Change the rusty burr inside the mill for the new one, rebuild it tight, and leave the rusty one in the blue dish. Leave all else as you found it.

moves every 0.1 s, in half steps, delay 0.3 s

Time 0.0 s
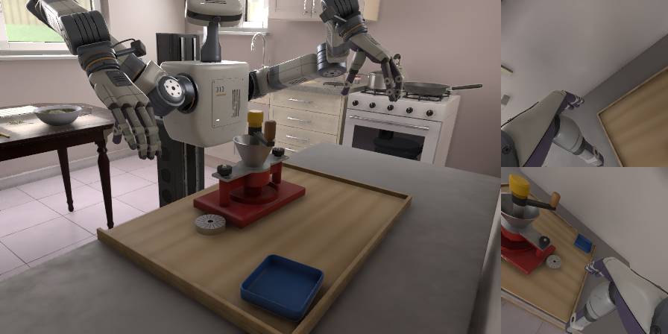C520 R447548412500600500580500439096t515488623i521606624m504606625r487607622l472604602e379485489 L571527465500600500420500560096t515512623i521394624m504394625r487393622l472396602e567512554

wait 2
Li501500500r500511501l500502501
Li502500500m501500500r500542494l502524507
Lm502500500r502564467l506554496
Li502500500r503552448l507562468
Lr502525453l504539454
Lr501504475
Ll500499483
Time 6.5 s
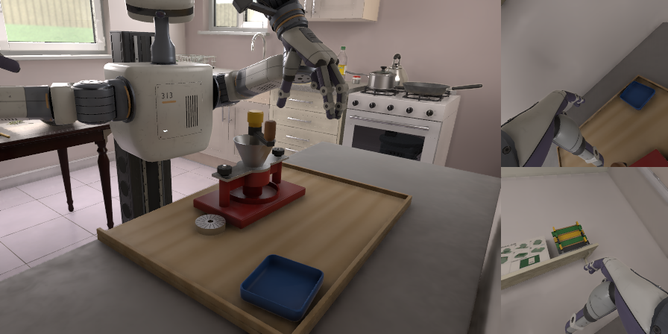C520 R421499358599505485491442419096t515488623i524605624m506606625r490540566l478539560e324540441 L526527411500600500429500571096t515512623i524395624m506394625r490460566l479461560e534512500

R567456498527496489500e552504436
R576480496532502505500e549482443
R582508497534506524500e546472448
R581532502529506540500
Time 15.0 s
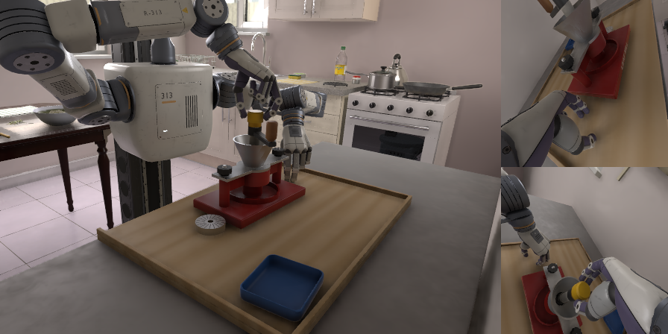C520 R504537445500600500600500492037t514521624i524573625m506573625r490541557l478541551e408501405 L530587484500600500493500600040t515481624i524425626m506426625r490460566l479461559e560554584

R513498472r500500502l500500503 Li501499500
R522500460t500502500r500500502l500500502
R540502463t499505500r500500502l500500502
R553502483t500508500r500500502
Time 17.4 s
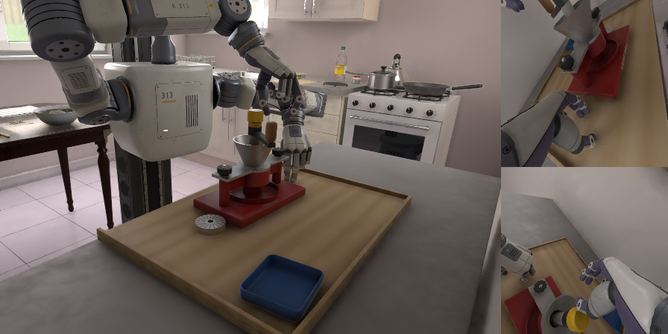C520 R515536446500600500597500474031t515528623i524574625m506575625r490540566l479539560e419496410 L530587484500600500493500600039t515480625i524426626m506426625r490460566l479461559e560554584

R487502452t494493501
R514500450t493498500 Li501501501
R540500463t494502500 Lm501500500
R553502486t496505500
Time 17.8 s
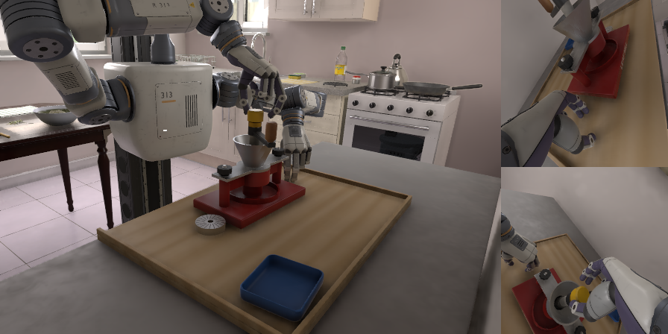C520 R506536444500600500596500474044t521516624i524574625m506575625r490540566l479539560e411496408 L530587484500600500493500600039t515480624i523425625m506426625r490460566l479461559e560554584

R552502515t499507500 Lm501499500
R539500536t503508500
R515500552t507506500e525478521
R485500552t509502500 Li500499500
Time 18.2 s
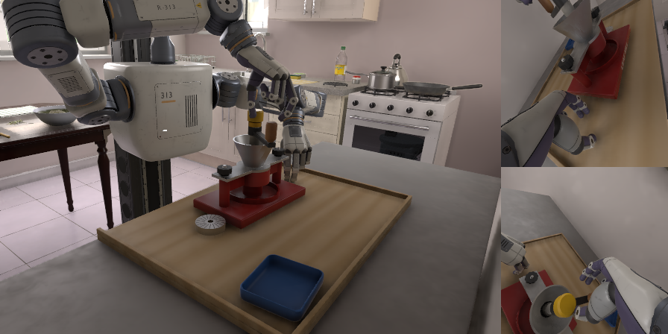C520 R513536438500600500597500474046t509513624i524574625m506575625r490540566l479539560e414499407 L530587484500600500492500600040t515481624i524427625m507426625r490460566l479461559e560554584

R458502541t508497501 Lt500499500m499500500
R446502515t505493501
R449502487t500492501
R465502475t498494500
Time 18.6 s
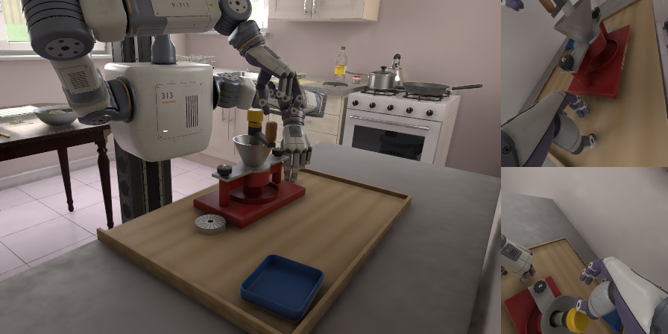C520 R514535446500600500597500474033t516527623i524574625m506575625r490540566l479539560e419496410 L530587484500600500493500600040t516480624i524426625m507426625r490460566l479461559e560554584

R482502481t496497500 Li500501500
Rt496499500
Rt496500500
Rt498502500
